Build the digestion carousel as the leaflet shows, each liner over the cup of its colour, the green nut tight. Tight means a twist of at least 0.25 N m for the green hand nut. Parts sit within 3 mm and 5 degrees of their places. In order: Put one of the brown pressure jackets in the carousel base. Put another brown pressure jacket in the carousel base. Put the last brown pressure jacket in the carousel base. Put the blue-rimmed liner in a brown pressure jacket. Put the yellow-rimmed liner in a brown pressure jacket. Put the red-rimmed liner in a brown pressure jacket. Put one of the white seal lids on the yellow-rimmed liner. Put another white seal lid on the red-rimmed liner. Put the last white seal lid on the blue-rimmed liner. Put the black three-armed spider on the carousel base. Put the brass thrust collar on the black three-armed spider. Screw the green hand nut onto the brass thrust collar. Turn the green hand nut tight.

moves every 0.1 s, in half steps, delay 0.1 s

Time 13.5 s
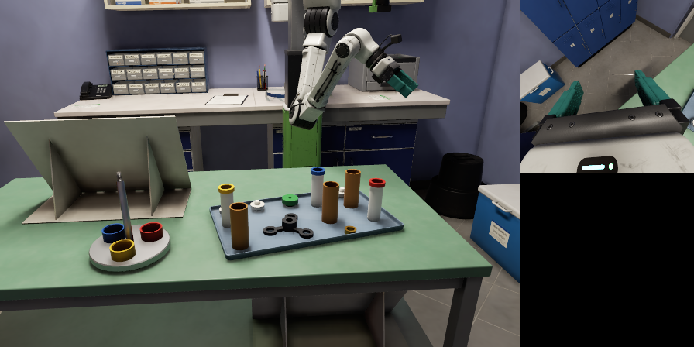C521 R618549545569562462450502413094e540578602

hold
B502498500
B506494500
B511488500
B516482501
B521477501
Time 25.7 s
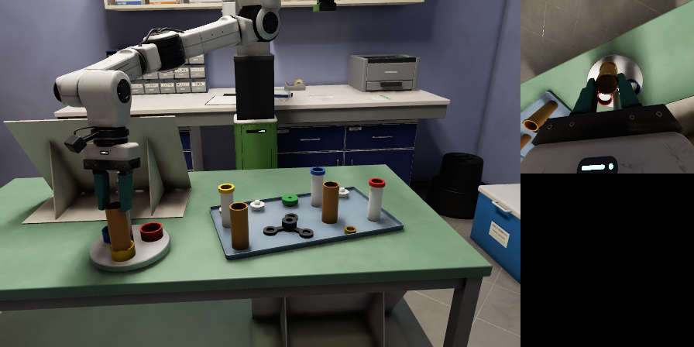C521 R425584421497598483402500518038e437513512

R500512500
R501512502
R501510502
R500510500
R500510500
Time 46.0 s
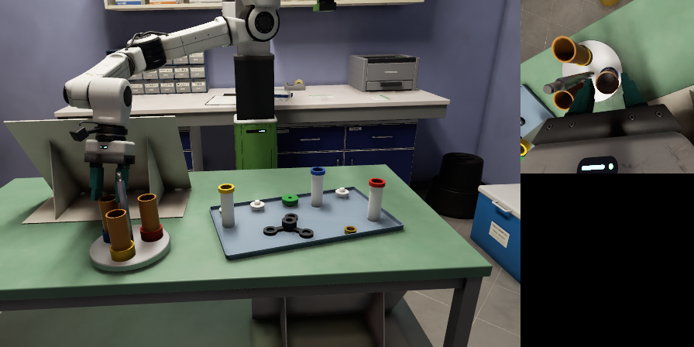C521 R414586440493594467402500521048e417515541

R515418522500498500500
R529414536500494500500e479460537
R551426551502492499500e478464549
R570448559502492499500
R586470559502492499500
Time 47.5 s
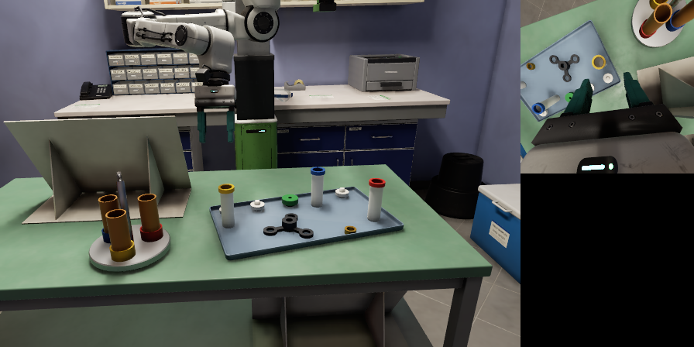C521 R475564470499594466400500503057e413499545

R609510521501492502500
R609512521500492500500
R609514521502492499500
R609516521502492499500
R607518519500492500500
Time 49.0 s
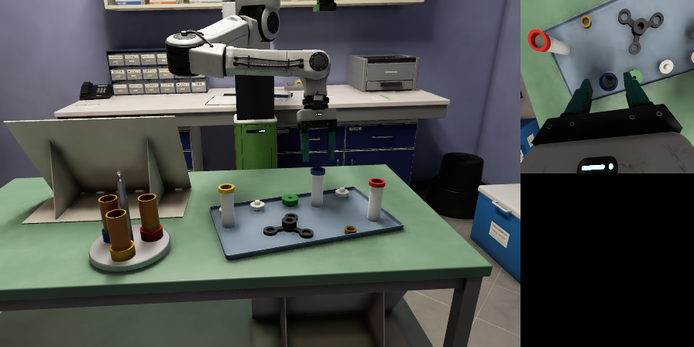C521 R537582484504594467401500488057e453515500

R500532500
R500534500
R500524500500500500474
R500514500
R498508501
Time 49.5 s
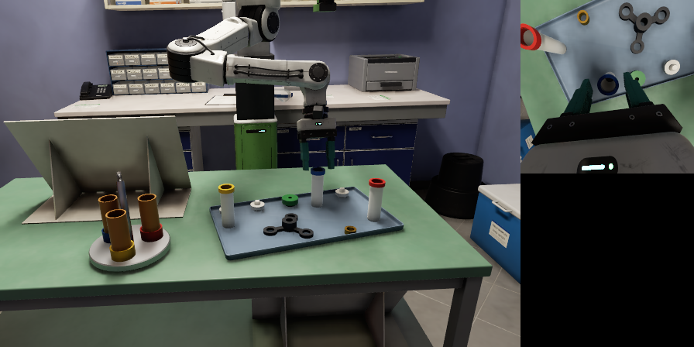C521 R537589483504595468401500488057e454519501

hold
R500500500
hold
hold
hold
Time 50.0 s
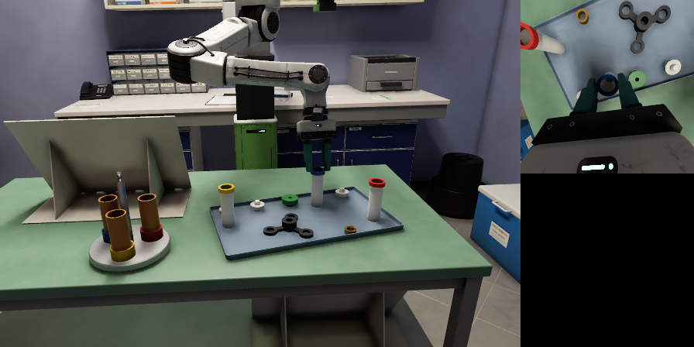C521 R537590483504595468401500488038e454519501

hold
R496478501500500500490
R486458501
R456448502500498500500
R428450499
R408454497502496499500
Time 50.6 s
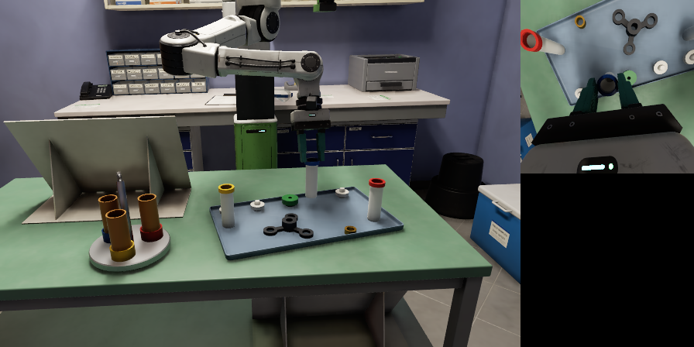C521 R531581484504594467401500488037e449514503

R401460492502494499500
R399464486500492500500
R398466482500492500500
R399466476500492500500
R399466473500494500500
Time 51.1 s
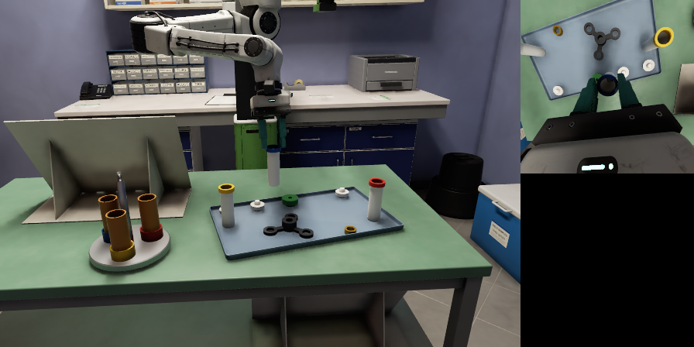C521 R505571480507595468402501481037e426502523

R401468472500494500500
R401468469498494501500
R403468465498492501500
R403468462500492500500
R403470459500494500500
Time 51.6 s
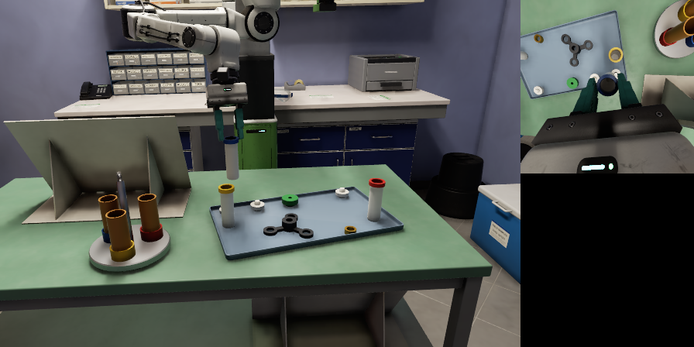C521 R479563472508595468403500475037e414494543

R403470459500494500500
R405470458500492500500
R405472455498492501500
R406476453498494501500
R406478453500494500500
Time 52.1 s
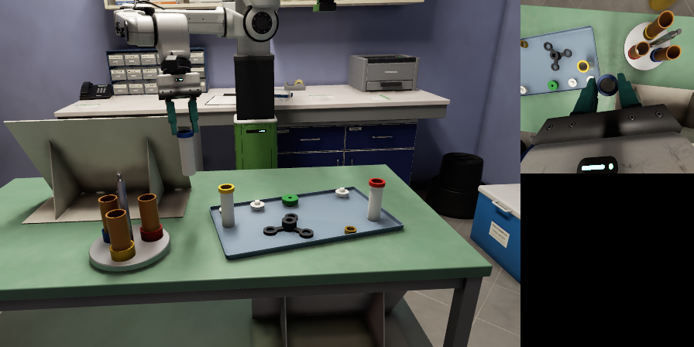C521 R453555461510595469405500469037e410493552

R406480453500492500500
R408482449498492501500
R406488447498494501500
R408496446498494501500
R413510449
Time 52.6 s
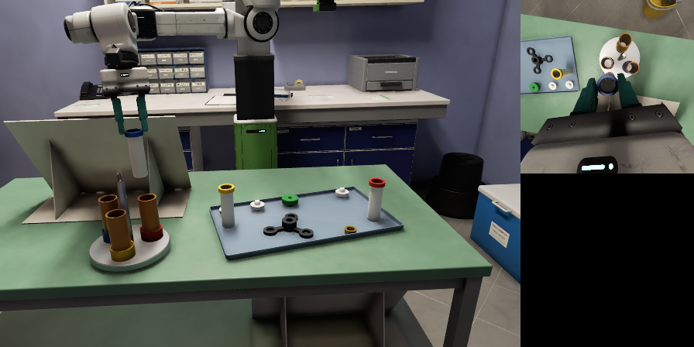C521 R426551446513594470407501462037e413496546

R425522455500496503500
R451532470
R478534485
R493524495
R499510498500500500500
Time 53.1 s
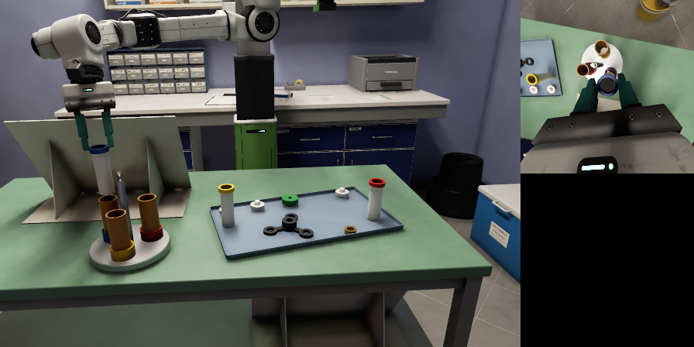C521 R414558439513595470408500461037e416500539

hold
hold
hold
R500502500
R500504500
R500508500
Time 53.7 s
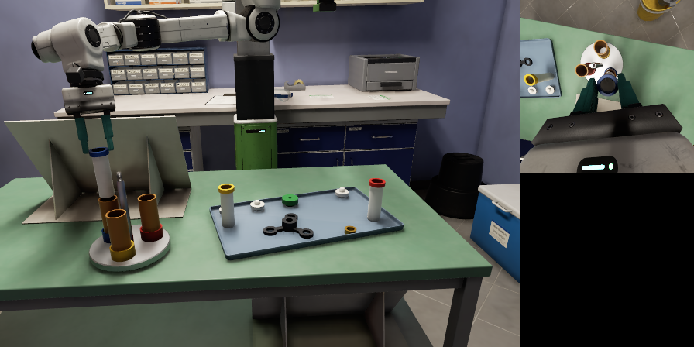C521 R414559439513595470408500461037e416501538

R501510502
R501512502
R500510500
R500510500
R500508500
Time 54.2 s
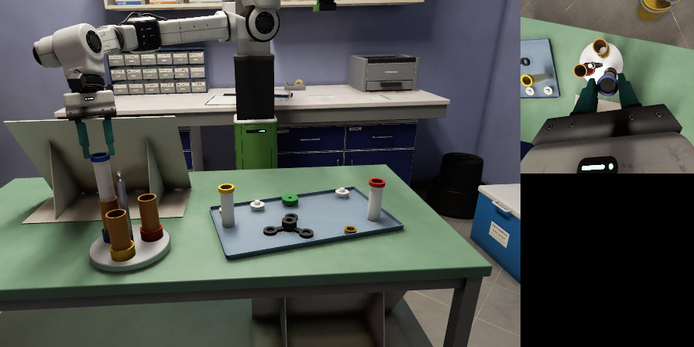C521 R414562439513595470408500461037e416503538

hold
hold
hold
R501520502
R501544502
R500562500
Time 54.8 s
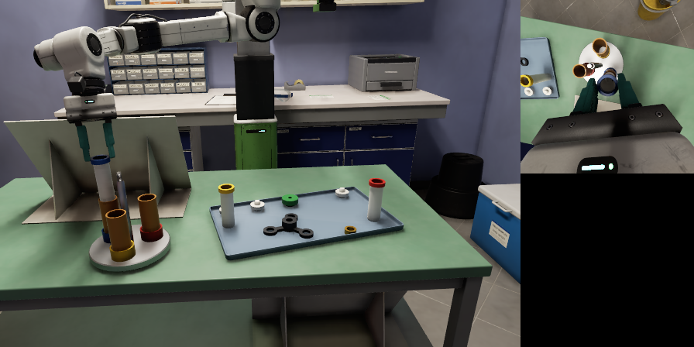C521 R414564439513595470408500461037e416504538

R500568500
R501566502
R500556500
R500540500
R500528500500500500510
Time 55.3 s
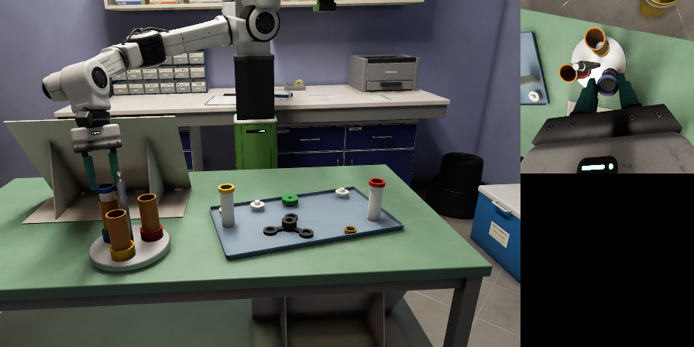C521 R414581439513595470408500461037e418513537

R501514502
hold
hold
hold
hold
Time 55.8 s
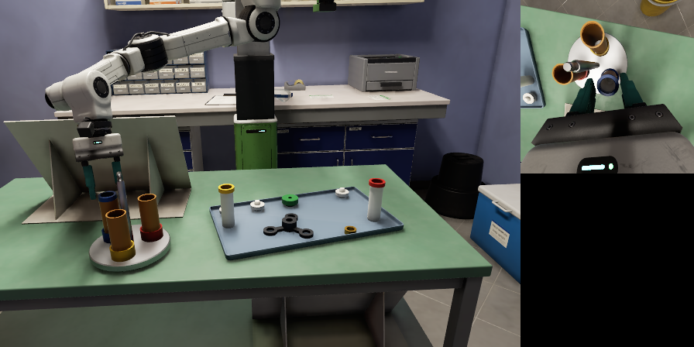C521 R414585439513595470408500461047e419515537

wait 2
R501480502
R508462507500502500510
R532456521500508500500
R559462535500514500500
R582474539499522498500
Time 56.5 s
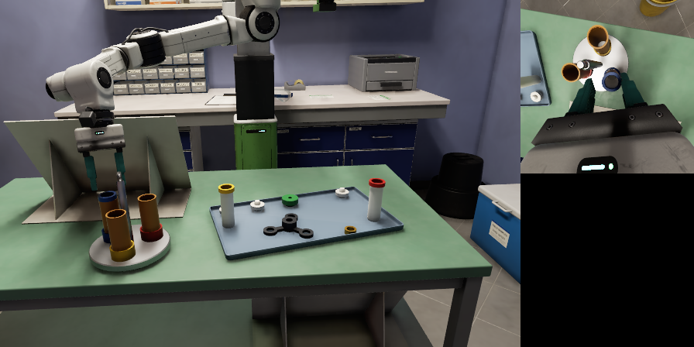C521 R417579441512595470407500463047e416512540

R594484535499526498500e485480530
R602494526499528498500
R605496516497528500500
R607500515499528498500
R607500515499528498500
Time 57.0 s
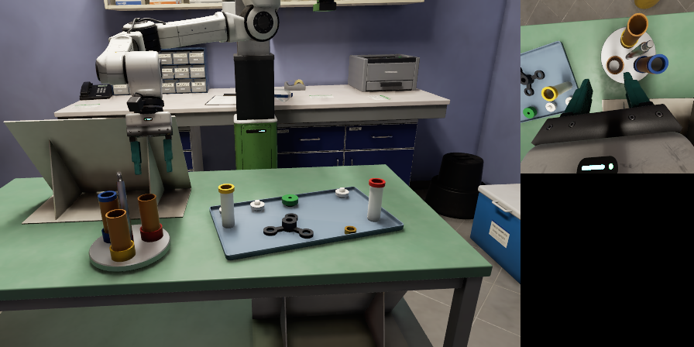C521 R442575448505594466401500485057e413505545

R605502519500528500500
R603504523500528500500
R597512528499526498500
R586520531499524498500
R561528525500516500500
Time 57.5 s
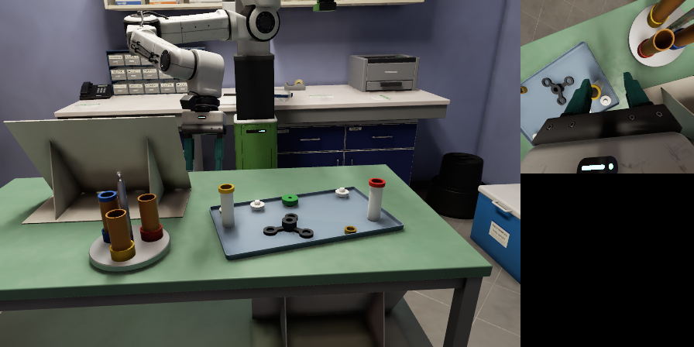C521 R471577454496593465401500512057e419503533

R534532517500508500500
R513522507
hold
hold
hold
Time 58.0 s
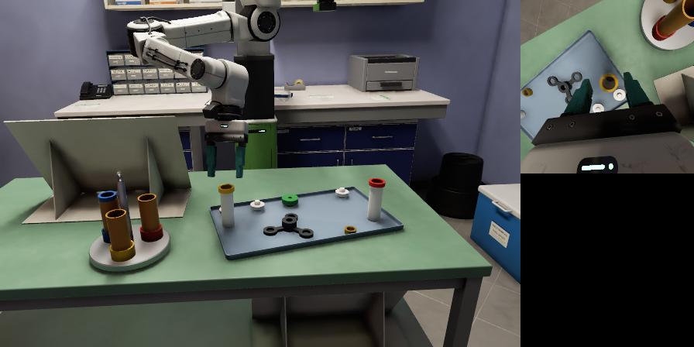C521 R478582457494593465402500518057e421505530

R500516503
R500532503
R501534502
R502526499500500500474
R500516500
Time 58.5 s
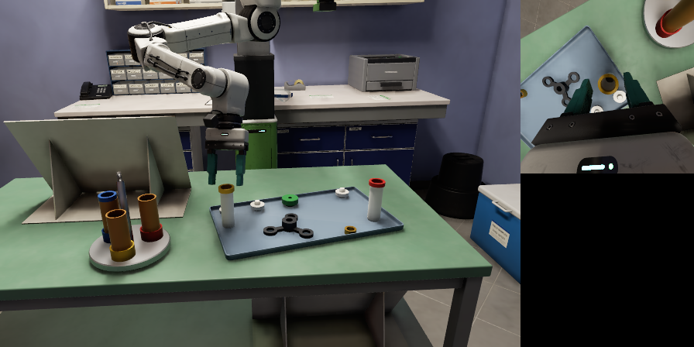C521 R478588457494593465402500518057e421508530

R500508500
hold
hold
hold
hold
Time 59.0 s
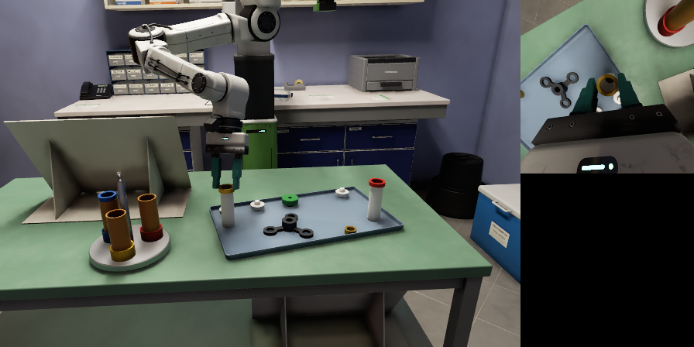C521 R478590457494593465402500518038e422510530

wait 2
R493476498500500500490
R484452493
R463436476
R442432457
R431432443
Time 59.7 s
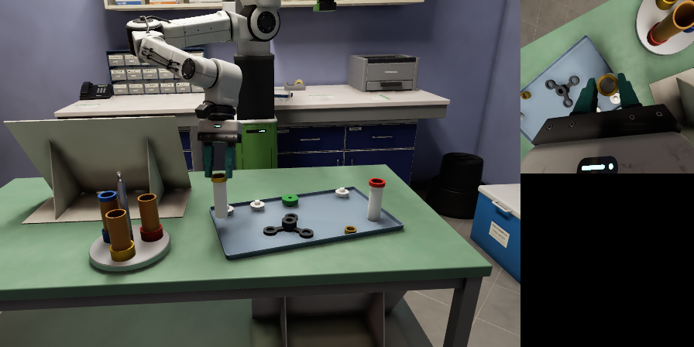C521 R472580454494593465402500518038e420505531

R430436435
R429440431
R427444431
R423446433
R420450436498502501500
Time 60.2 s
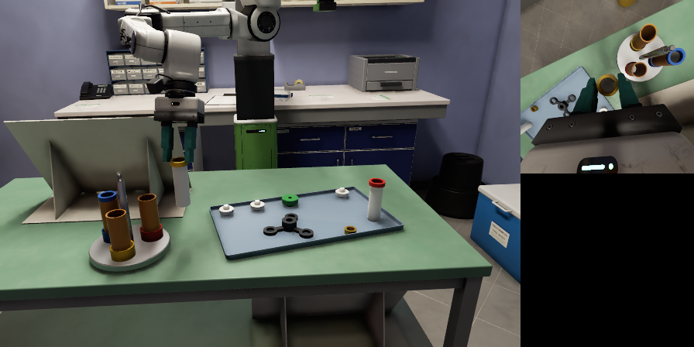C521 R451562435494594465402500517038e421496530

R416454439
R412460445
R410474454
R417492467
R443514479
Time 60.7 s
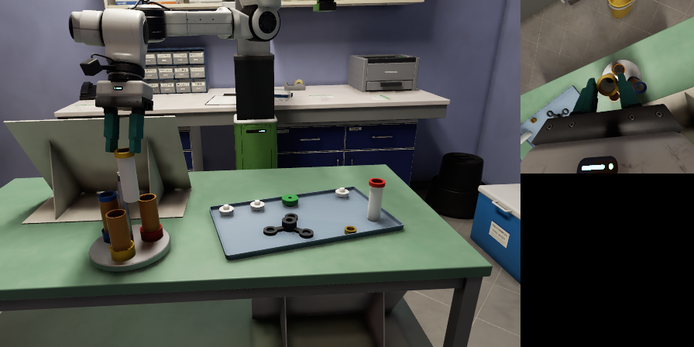C521 R430554422494594465402500518038e424495525

R471528493
R490522498
hold
hold
hold
R501502502
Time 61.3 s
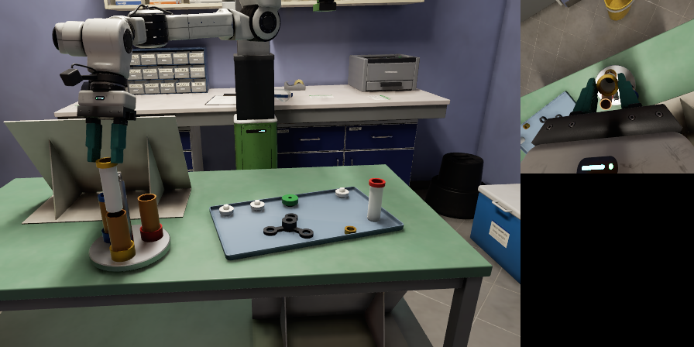C521 R424558420493593465402500518038e425499523

R501506502
R503510500
R503510500
R501510502
R501510502
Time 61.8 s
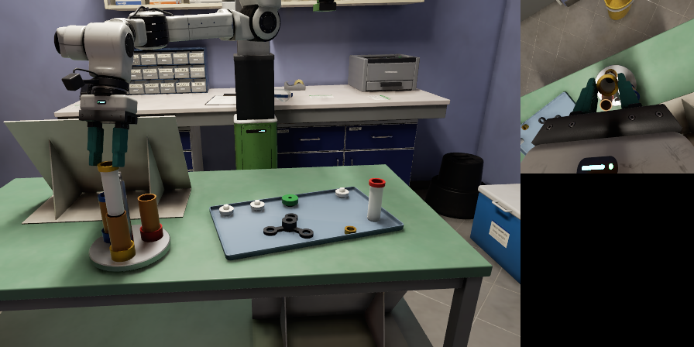C521 R425561420493593465402500518038e425500523

R500510500
R500510500
hold
hold
hold
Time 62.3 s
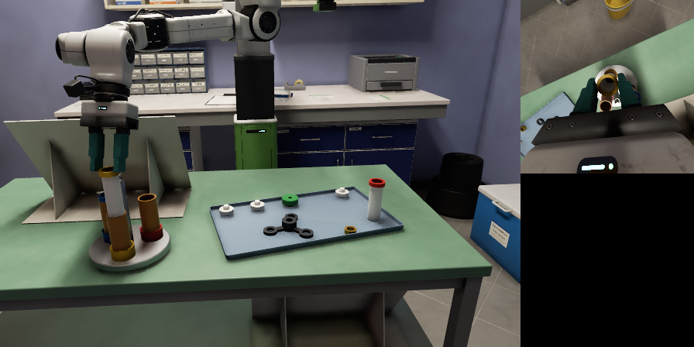C521 R425563420493593465402500518038e425501523

R500520500
R500544500
R501564502
R501568502
R501564502
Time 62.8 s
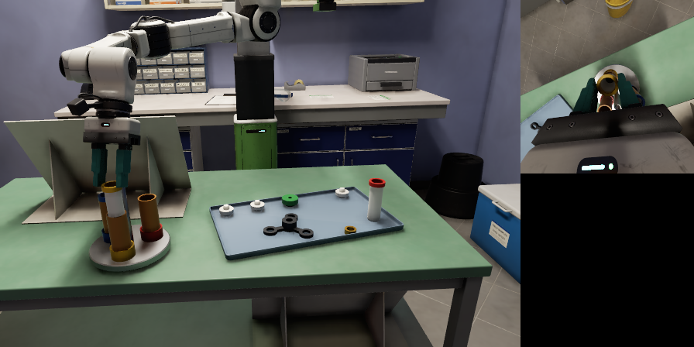C521 R425573420493593465402500518038e426505523

R500554500
R501542502
R500528500500500500510
R501514502500500500509
hold
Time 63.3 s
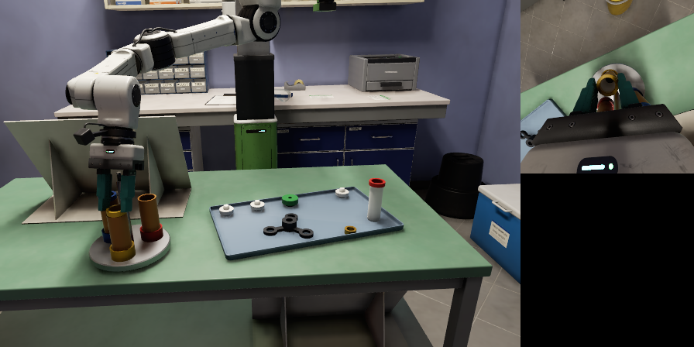C521 R425585420493593465402500518038e428513522

hold
hold
hold
hold
hold
R502476499
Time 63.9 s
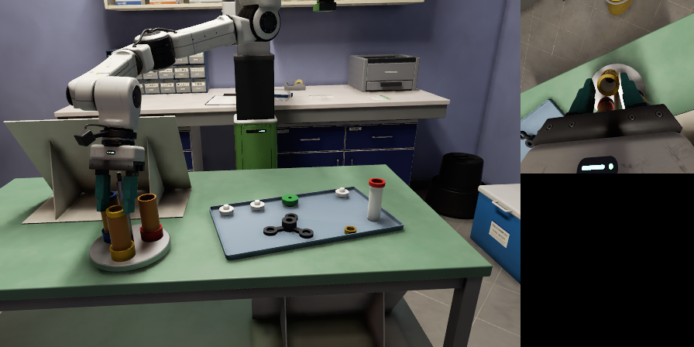C521 R425585420493593465402500518047e428513522

R509456498500500500510
R534450501500498500500
R565458502500496500500
R589470503500494500500
R604486509502492499500
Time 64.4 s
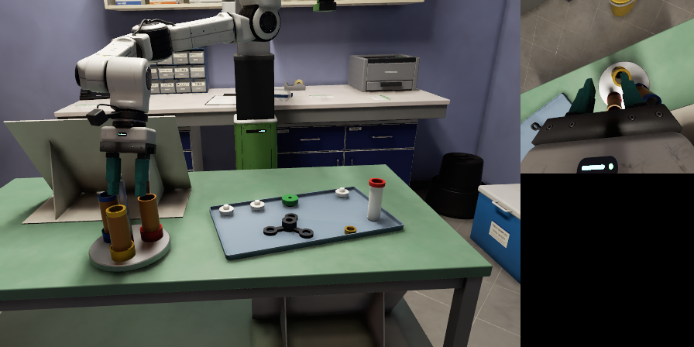C521 R435575420494593464401500516049e427507522

R611496514502490499500e508494488
R611498516500488500500e510498487
R609498521500488500500
R608498523502490499500
R608500526502490499500
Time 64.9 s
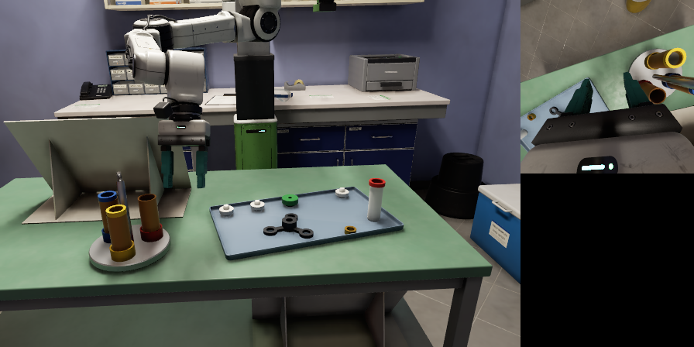C521 R463574424497593464400500507057e429505519

R607500527500490500500
R608502529501488502500
R607500532503488500500
R606500533502490499500
R604498534500490500500
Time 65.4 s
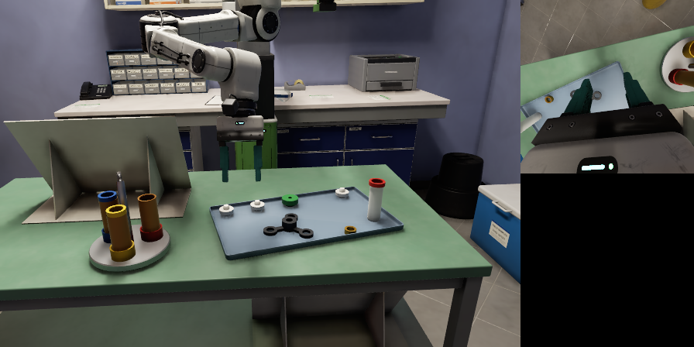C521 R492574432501594465400500497057e435503512

R606500536500488500500
R606500536502488499500
R605500539502490499500
R605498539500490500500
R604500540500490500500
